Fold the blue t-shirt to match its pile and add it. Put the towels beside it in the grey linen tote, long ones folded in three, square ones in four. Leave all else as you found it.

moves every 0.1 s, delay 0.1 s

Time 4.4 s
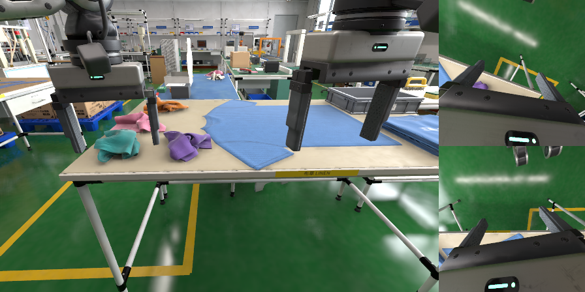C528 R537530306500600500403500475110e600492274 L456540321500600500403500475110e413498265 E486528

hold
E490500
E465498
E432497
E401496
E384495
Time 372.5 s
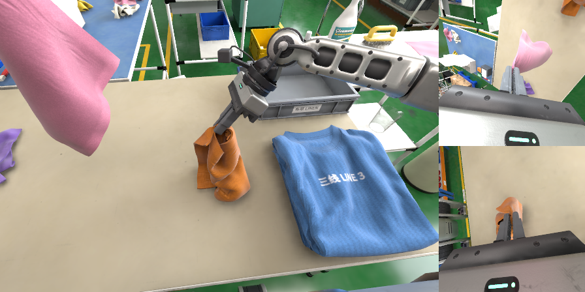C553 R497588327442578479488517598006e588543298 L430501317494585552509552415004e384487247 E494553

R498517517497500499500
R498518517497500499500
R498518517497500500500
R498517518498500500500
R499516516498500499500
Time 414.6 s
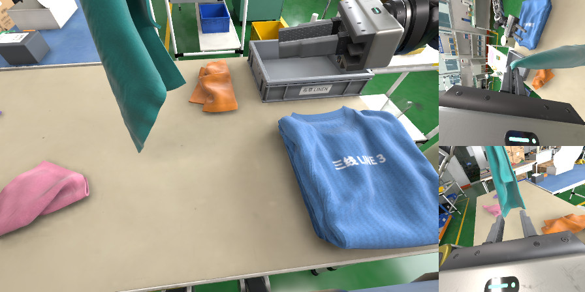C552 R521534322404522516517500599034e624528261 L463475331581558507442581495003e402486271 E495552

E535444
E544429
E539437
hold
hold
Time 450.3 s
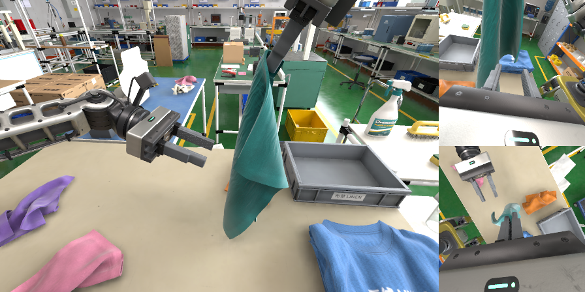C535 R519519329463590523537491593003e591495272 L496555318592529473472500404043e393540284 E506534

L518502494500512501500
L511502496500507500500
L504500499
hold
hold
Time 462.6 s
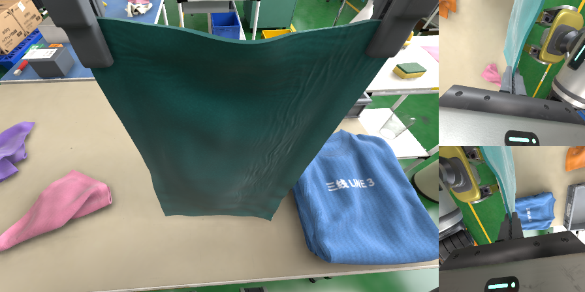C553 R531519285499599489493511599003e599484276 L476519281502599489506489401003e407474266 E497553

R501505492491500498500 L499505492491500501500e500504506
R500506493492500498500 L499506493492500500500
R500510497495500499500 L499510497495500500500
R500514502 L499514502
R500516504e502504501 L500516504
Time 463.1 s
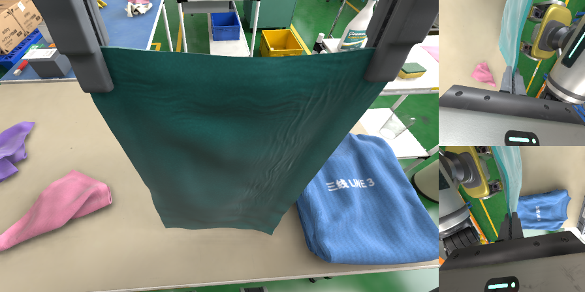C553 R531523283501598478494522597003e598487279 L476524279501598478506478403003e407477269 E497553

R500516506 L500516505
R499515510501500500500 L499515509501500500500
R499515514502500500500 L499515513502500500500
R499515516503500500500 L499516516503500500500
R499515516504500500500 L499516516503500500500
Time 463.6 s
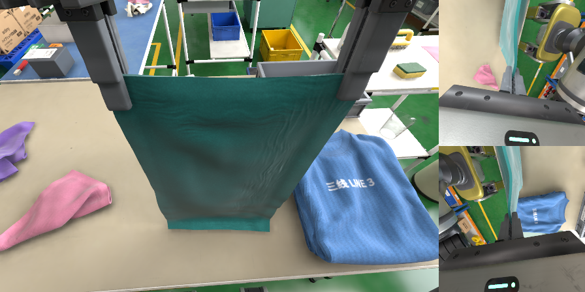C553 R530532288501598481494519598003e598489280 L475532285501598481506481402003e406480272 E497553

R499516516504500500500 L499515516503500500500e502503505
R499516516503500501500 L500515517503500500500
R499516517503500501500 L499516517503500501500
R499516518503500500500 L499517518503500500500
R499517518503500500500 L499517518503500500500
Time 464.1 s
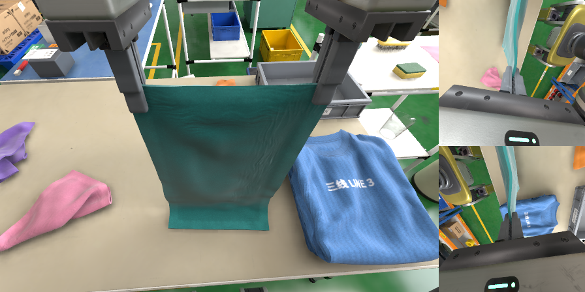C553 R530540297501599487494514599003e598493284 L475541294500599486506486401003e407483276 E497553

R499517518503500500500 L499517518503500500500
R500517518503500500500 L499517518503500500500
R499517518503500500500 L499517518503500500500
R498517519503500500500e497503504 L499517518503500500500
R499517518503500500500e497504504 L499517518503500500500
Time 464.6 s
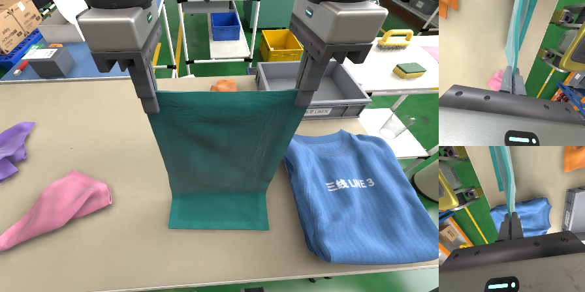C553 R529550307501600491494509599003e596497287 L474550303500600491506491401003e408488280 E497553

R499516518503500501500 L499516518503500500500
R499517518503500501500 L499516518503500500500e504504505
R499516518503500500500 L499517519503499500500
R499516518503500500500 L499516518504500500500
R499516518503500500500 L499516518504500500500
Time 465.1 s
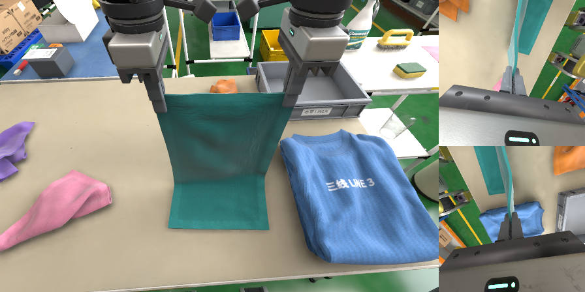C553 R529558316500600496494504600003e595501290 L473559313500600496506496400003e410491283 E497553

R499516518504500500500 L499516517503500500500
R499516517 L499517517503500501500
R499516517503500500500 L499516518503500501500
R499517518504500501500 L499516518503500500500
R499516518504500501500 L499516517503500500500
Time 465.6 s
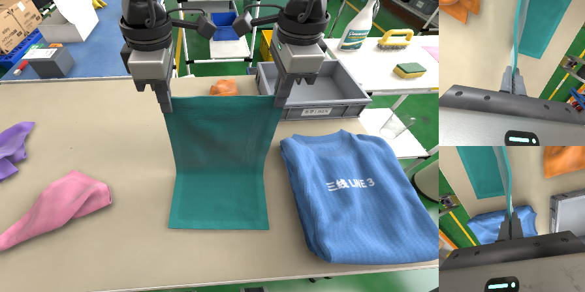C553 R528567326500600501494499600003e592505293 L473567322499600500506500400003e412496287 E497553

R499516517503500500500 L499516517504500500500
R499516517503500500500 L499516518504500500500
R499516517503500500500 L499516518504500500500
R499516517504500500500 L499516516503500500500
R499515517504500500500e495504504 L499515516504500500500
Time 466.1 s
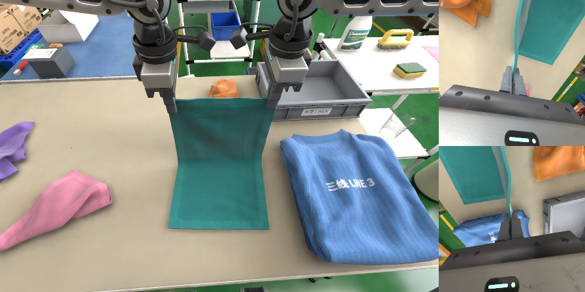C553 R527576335500600506494494600003e589509296 L472576331499600506506506400003e415501290 E497553

R499515516504500501500e495504504 L499515516504500500500
R499515516504500501500 L499515517504500500500
R499516517504500500500 L499516517504500500500
R499516517504500500500 L499516516504500500500
R499515515504500500500 L499515515504500500500
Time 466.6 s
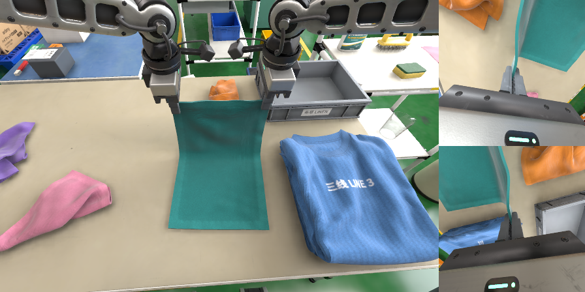C553 R527585344499599513494487599003e586513298 L472585340499599512506512401003e418506293 E497553

R499509509 L499509510
hold
hold
R500499500
hold
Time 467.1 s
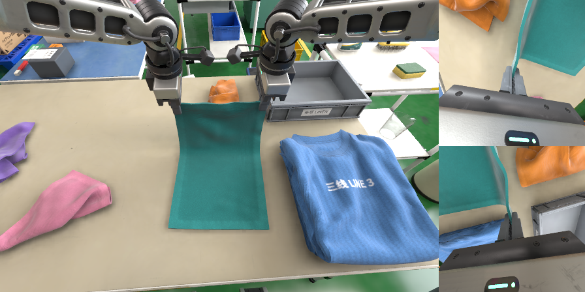C553 R527587346499599515494485599003e585515299 L471587343499599514506514401003e418508294 E497553

hold
hold
L500500500501500500500
hold
hold
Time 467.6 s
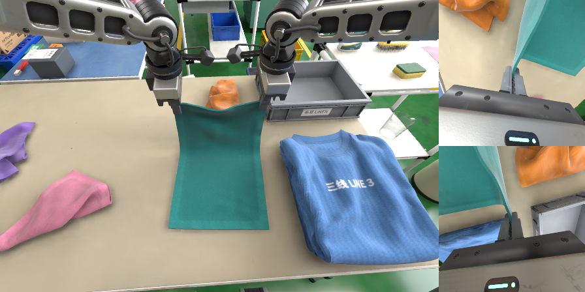C553 R527587346499599515494485599003e585514299 L471587342499599515506515401003e418508294 E497553

R500500500501500500500
hold
hold
hold
R500507501502501500500 L500506504502501500500
R500514502504502500500 L499513508504503500500
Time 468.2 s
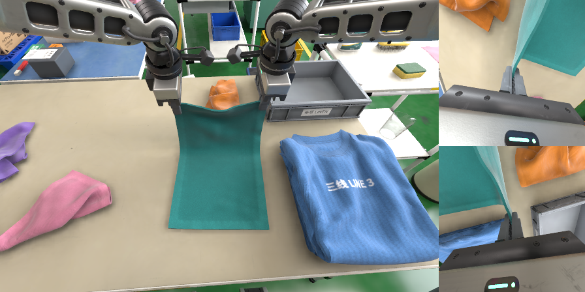C553 R527587346499599516494484599003e585515299 L471588343499599515506515401003e418508294 E497553

R500518502505503500500 L499518510505503500500
R500517503505503500500 L499518510505503500500e505506503
R500517502505503500500 L499516510505503500500
R501515501505503501500 L499515508505503501500
R500512495507502500500 L499512499507502501500
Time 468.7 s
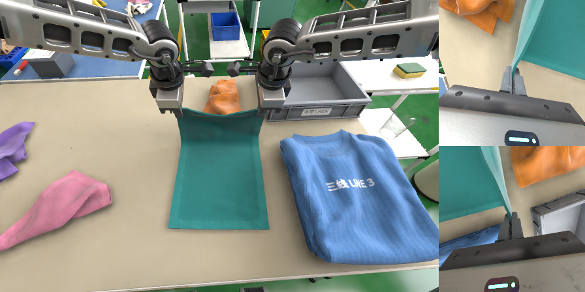C553 R527596347500597524499476597003e585518300 L471596348500597523500523403003e420512295 E497553

R501509488508501500500 L500509490509501500500
R500506485509500500500 L499506485509500499500e488501496
R500506485509500500500 L499506484509500499500e486507496
R499507485509500500500 L499507485509500500500e489507497
R500508485509500500500 L500507485509500500500e493505498
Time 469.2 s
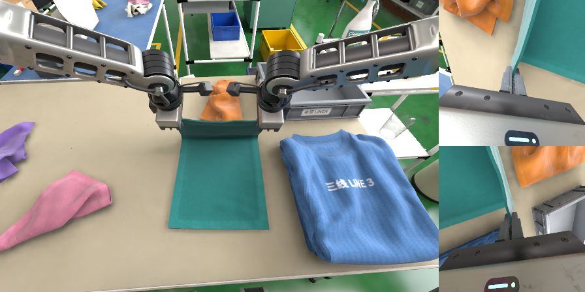C553 R527600341500593538500462593003e589520298 L471601342500593538499538407003e415513293 E497553

R500510485509500500500 L500509486509500500500e496504499
R500513486508500499500 L500513486508500500500e497508500
R500514486507500499500e497510502 L500515486508500500500
R500514486508500500500e498510502 L499514486508500500500
R500514486508500500500e499514501 L499514486508500500500e498509501
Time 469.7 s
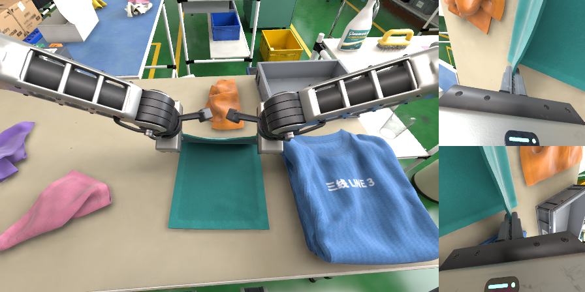C553 R527606333501586551500449586003e589525298 L471607334500586551499551414003e413518293 E497553

R500514486508500500500 L500514486508500500500e499517501
R500514489507500500500 L501514489507500500500e499521501
R500515491506500500500 L500515491506500500500
R500516492506500500500 L500516492506500500500
R500516492506500500500 L500516492506500500500
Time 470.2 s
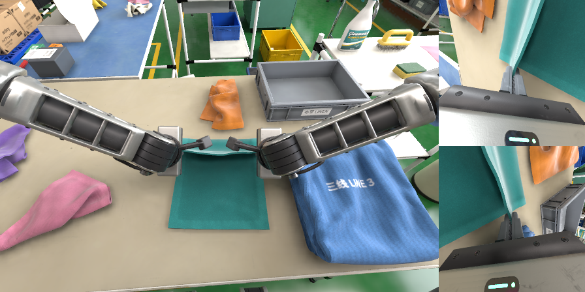C553 R527614327500579562500438579003e587534298 L470614328500579561499561421003e413528294 E497553

R499516491506500500500e489513503 L500515492506500500500
R499514492506500500500e470491514 L499514492506500500500
R500509496e471484514 L499509495504500500500
R501502500e486491506
Re498497501
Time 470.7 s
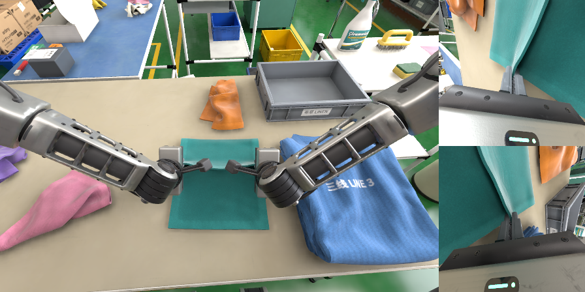C553 R527620324500573568500432573003e578532302 L471621325500573568499568427003e415535293 E497553

hold
hold
hold
R501500500501500500500
L500500500
R500501498 L500501498
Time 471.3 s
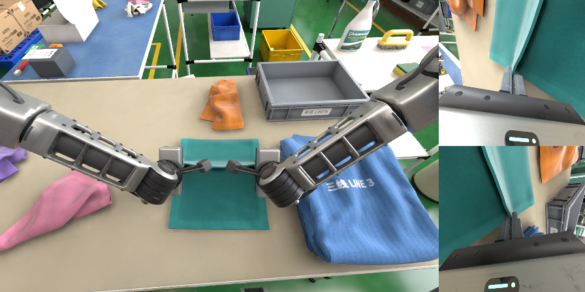C553 R527621324500573568500432573003e578533302 L470621325500573568499568427003e415535293 E497553

R500501497500500500510 L500501497500500500510e505498502
R500501498500500500506 L500501498500500500506
hold
L500500500
R500500500500500500508 L500500500500500500508
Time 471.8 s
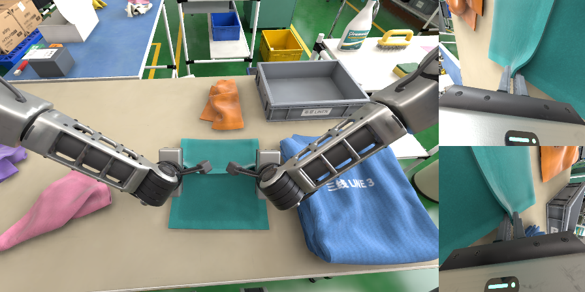C553 R527621323500573568500432573007e578533302 L470621324500573568499568427008e416534294 E497553

hold
L500500500
hold
R500498498 L500498498
R500490491e499493501 L500490490
R499482483 L500482483
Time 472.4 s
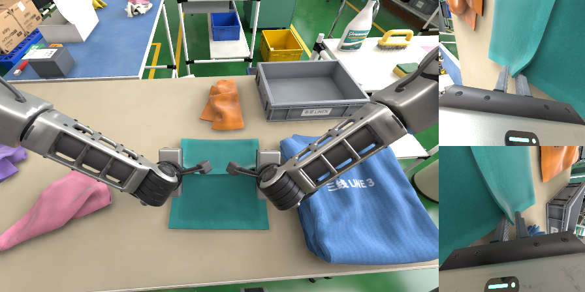C553 R527620322500573568500432573015e578532302 L470621323500574568499568427016e415534294 E497553

R499478479 L500478479
R500480481 L500480481
R500488489 L500488489
hold
hold
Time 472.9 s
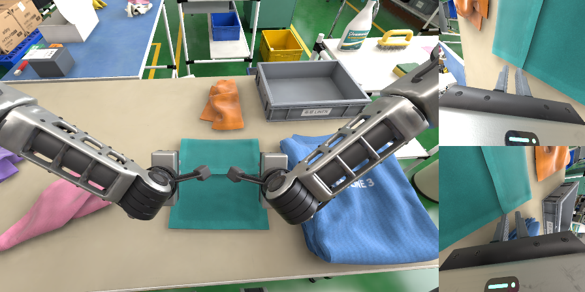C553 R527612314500573568500432573015e579529302 L470612315500573568499568427016e413530293 E497553

R500501500
hold
R500500500500500500503 L500501500500500500503
R500499495496500500500 L500500494496500500500
R500497487490500500500 L500498486490500500500
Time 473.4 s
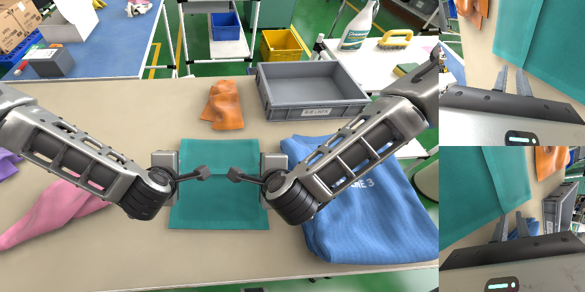C553 R527612313500574567500433574018e579528302 L470612314500575566499566425019e413530293 E497553

R500496481486500500500 L500495481486500500500
R499496480485500500505e514495495 L500495479485500500505e496483499
R499496480485500500500e515498494 L499496479485500501500
R500496480484500500500 L500496479485500501500
R500496480484500500500 L500496479485500500500
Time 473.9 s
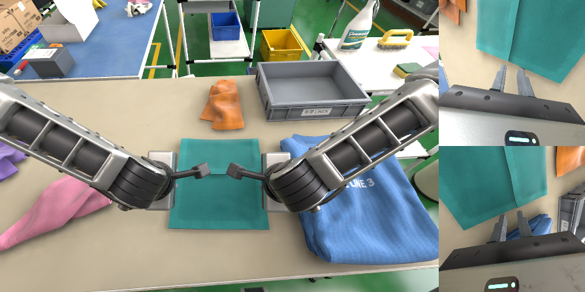C553 R526610303500590545500455590023e585525300 L470610303500590544499544410024e411522292 E497553

R499497480485500500504 L499496479484500500503
R499501479486500500500 L500500479485500500500
R500507478487500500500 L500507477487500500500
R500512477488500500500 L500512476488500500500
R499513477489500500500 L500514477489500500503
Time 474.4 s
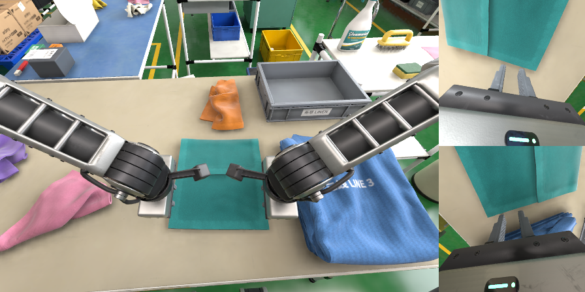C553 R526611291500598521500479598027e587524299 L470612291500598520499520402027e409521292 E497553

R499513477489500501500e497507501 L500514477489500501500
R500513477488500500503 L500513476488500501500e505508502
R500510482491500500500 L500510482491500500500e503503502
Le500502500
R500501499
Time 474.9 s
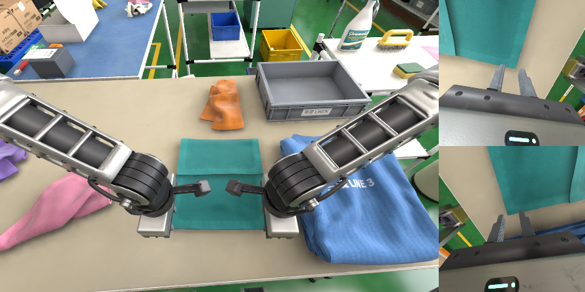C553 R526617282500600505500495600030e586527299 L470617282500600505499504400030e410524292 E497553

hold
hold
hold
R500507500 L500507500
R500515500e502516498 L500515500e499516500
R500518500e504523496 L500518500e496523497
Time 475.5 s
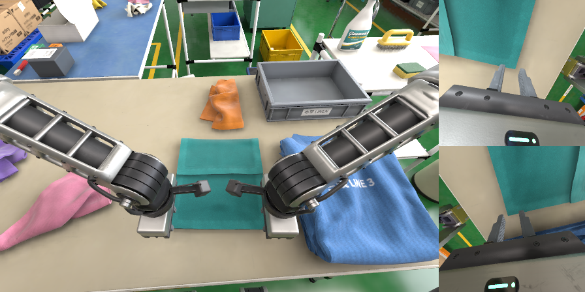C553 R526618282500600505500495600030e586530299 L470619282500600505499505400030e410527292 E497553

R500517500e503520496 L499517500e497520497
R500512500 L500512499e499511499
R500507500 L500508500e502506500
R500505500 L500505500e500503500
R500504499 L500504500e499502500
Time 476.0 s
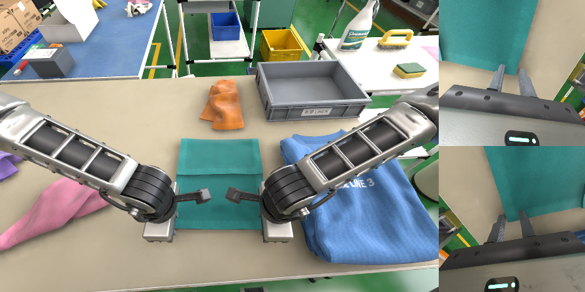C553 R526625282500600505500495600030e587536298 L470626282500600505499505400030e410534291 E497553

R500503499 Le501502500
hold
R500502500499500500500
hold
hold
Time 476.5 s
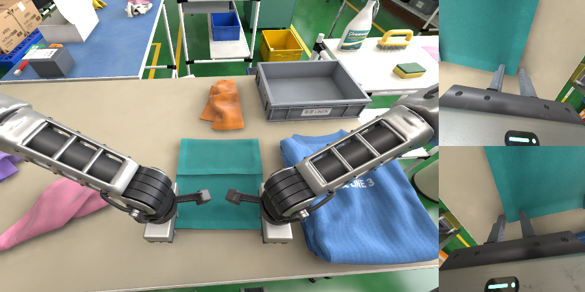C553 R526626282500600505500495600030e587536298 L470626282500600505499505400030e410534292 E497553

R500501502 L500502502
R500501504499500500491 L500502504499500500492
R500502505 L500502505
R501502505500500500488 L500503505499500500492
R501502506 L500503506
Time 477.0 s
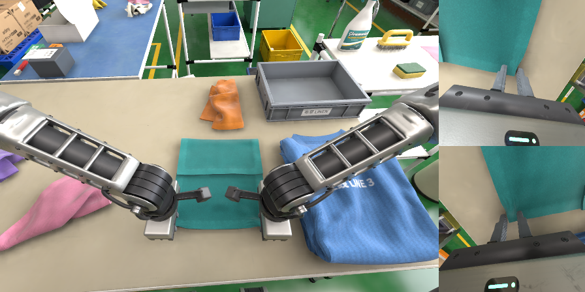C553 R526626284500600505500495600014e587536298 L471626284500600504499504400015e410533292 E497553

R501502506 L499502506
hold
L499503503
hold
R500502501500500500493 L499503501500500501493
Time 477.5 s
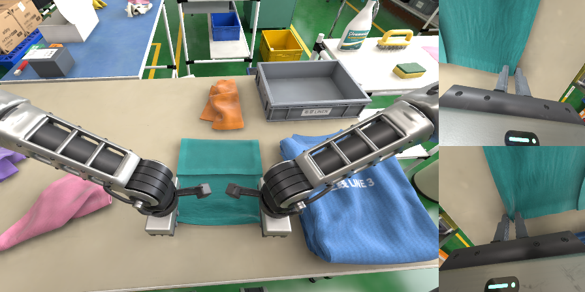C553 R526626285500600505500495600014e587535298 L471626285500600504499504400015e410533292 E497553

R500502501500500500493 L499503501500500501493
L499503500500500500495
hold
hold
hold
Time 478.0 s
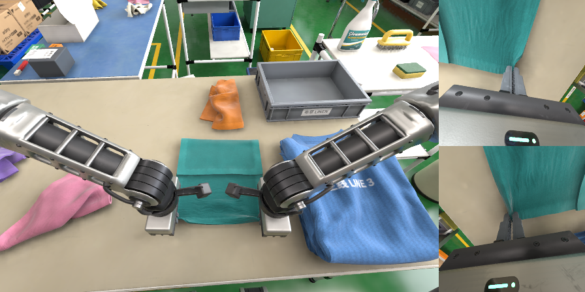C553 R526626285500600505500495600005e587535298 L471626285500600505499505400003e410533292 E497553

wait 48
R501493503 L499494502
R501484505 L499485504
R500478506 L500479506
R500478506 L500478506
R500479511 L500478511499500500500
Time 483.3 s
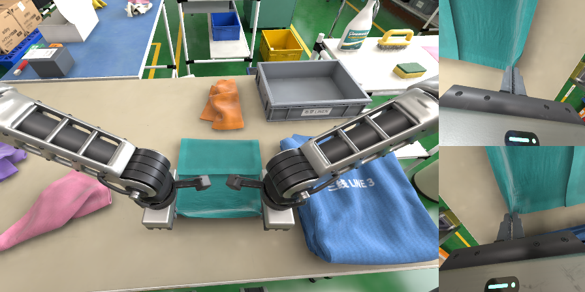C553 R526618287500600505500495600005e589530298 L470618287500600505499505400003e408527291 E497553

R500480515498500500500 L500480515498500500500
R500480518 L500481518498500501500
R500481518498500500500e503482498 L500481519498500501500
R500481518497500499500 L501481518498500500500
R500482519497500500500 L501482518498500500500
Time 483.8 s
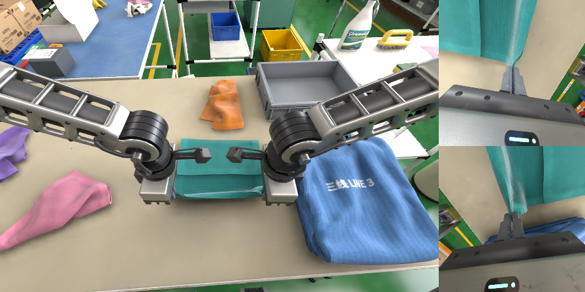C553 R526607296500600501500499600005e591521297 L471608296500600501499501400003e407520290 E497553

R500486521497500500500 L500486521497500500500
R501490523496500500500 L500489524496500500500
R501492524495500500500 L500492524495500500500
R500492525496500500500 L501493524495500500500
R500493525496500500500 L501493524495500500500
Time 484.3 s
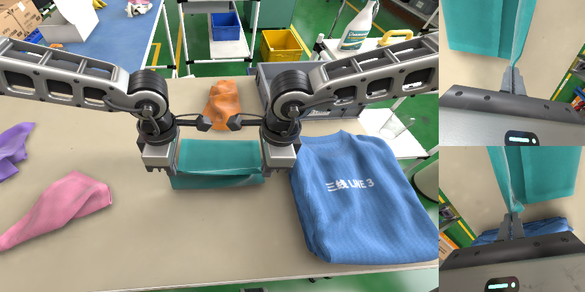C553 R526601308500600494500506600005e591519296 L471602308500600494499494400003e408518291 E497553

R500494524496500500500 L501494524496500500500
R500499523496500500500 L500499524496500500500
R501504522496500500500 L500504523496500500500
R501507522495500500500 L500507522496500500500e515505507
R500507522495500500500e486506507 L500508521495500501500e516507507
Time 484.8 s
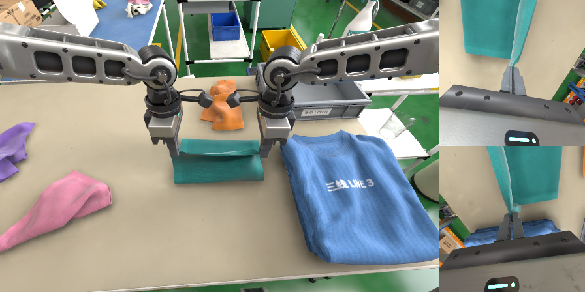C553 R526601321500599486500514599005e587521299 L471601321500599486499486401003e414520294 E497553

R500507522496500500500 L500507522495500501500
R500508522496500500500 L500508522496500500500
R500513520495500500500 L501513521495500500500
R501517520494500500500 L501517520494500500500
R501518520494500500500 L500519520494500500500
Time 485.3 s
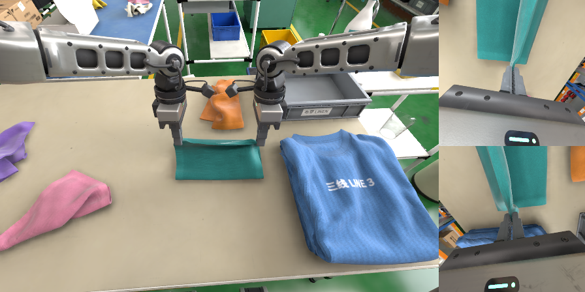C553 R526607332500597476500524597005e578527303 L471607332499597476499476403003e424528297 E497553

R500518519494500500500 L500518519494500500500
R500518515494500500500 L500518515493500501500
R500518511494500500500 L500518511493500501500
R500516508494500500500 L500516508495500500500
R500514507495500500500 L500514507496500500500
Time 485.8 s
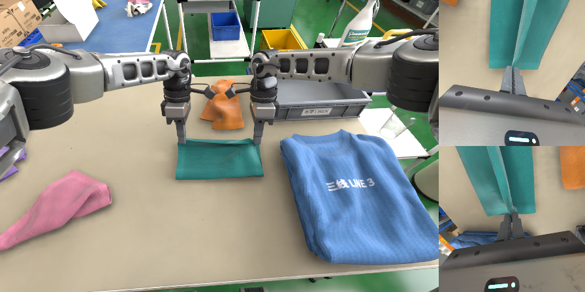C553 R526616339500594465500535594005e566537305 L471616339499593464499464407003e441540298 E497553

R500511506496500500500 L499511505496500500500
R500506503 L500506502
hold
R500500500
hold
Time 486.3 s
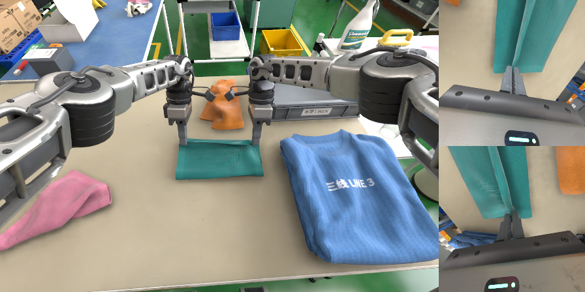C553 R526619341500592461500539592005e561540305 L471619341499592461499461408003e450545297 E497553

hold
hold
R501501501503500500500 L499502505506500500500
R501503503505500500500 L500504510512500500500
L500502508510499500500
L500501503505499500500
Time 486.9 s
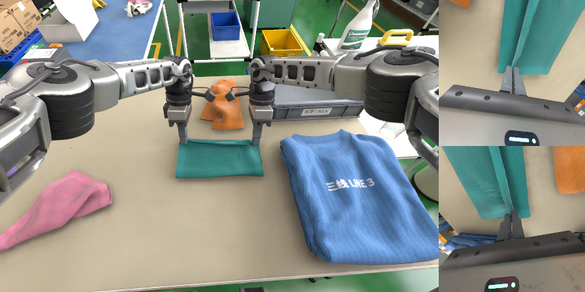C553 R527620341500594466500534594005e563540305 L471620343499596472499472404003e442541298 E497553

hold
hold
R500500500500500500508 L500500500500500500510
hold
R500500500500500500514 L500500500500500500511
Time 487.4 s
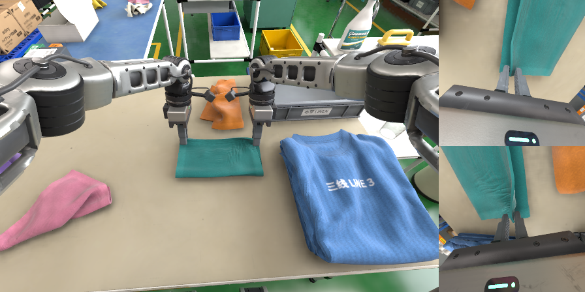C553 R527620342500594466500534594013e563540305 L471621343499596473499473404013e441541298 E497553

hold
R500500500500500500513 L500500500500500500512
hold
R500500500501500500500 L500499500
R500495502504500500500 L500495502503500500500
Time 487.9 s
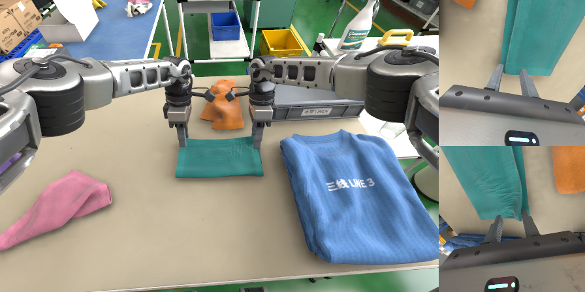C553 R527620341500594466500534594040e563540305 L471620343499596473499473404036e441541298 E497553

R500489505507500500500 L500489505507500500500
R500485507510500500500 L500485506510500500500
R500485506510500500500 L500484505510500499500
R500484504511500499500 L500483502510500499500
R500482500513500499500 L499482497510500500500
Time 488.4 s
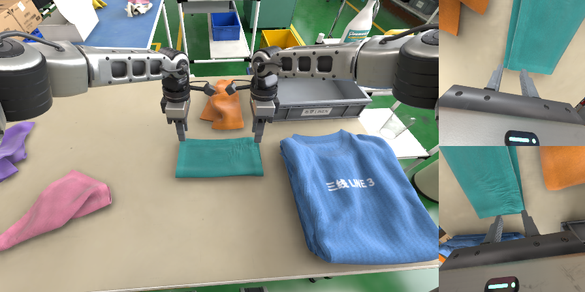C553 R526613344500598482500518598040e571531304 L471613346500599489499489401036e430532298 E497553

R499480496513500500500 L499481494510500500500
R499480495513500500500 L499480494510500500500
R499481496513500500500e516477494 L499480494510500500500e483476495
R499482497513500500500e514478494 L499481493509500500500e487477495
R499487497509500500500 L500487495506500499500
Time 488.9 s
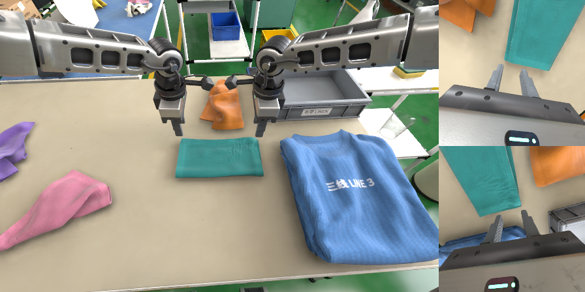C553 R526602342500600507500493600040e581519301 L470603342499600508499508400036e420520296 E497553

hold
hold
hold
R490490491499499500500 L490490489499500501500
R479479482498499500500 L478479479498499501503
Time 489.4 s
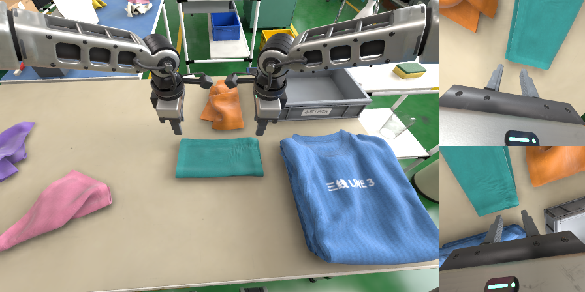C553 R524600340500600510500490600040e581517301 L469600340500600509499509400036e416517294 E497553

R473474477497498500500 L472474475497498500500
R474475478497498500503 L473475474497498499503
R475476478497498500500 L474476474497498500500
R475476478497498500500 L473475474496498500500
R474476478497498500500 L473475475496498500500
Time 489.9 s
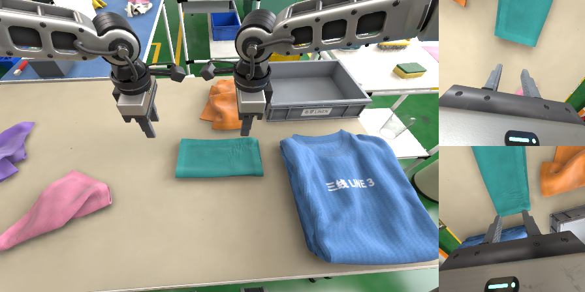C553 R511586329500600505496495600043e576511302 L455587327500600505503505400041e400509284 E497553

R474476478497498500500 L474475475497498500503
R475475478497498500500 L474476474497498500500
R477477479497499500500e483485500 L475477476497498500500e478491473
R485486487498499500500 L484486485
R494495496
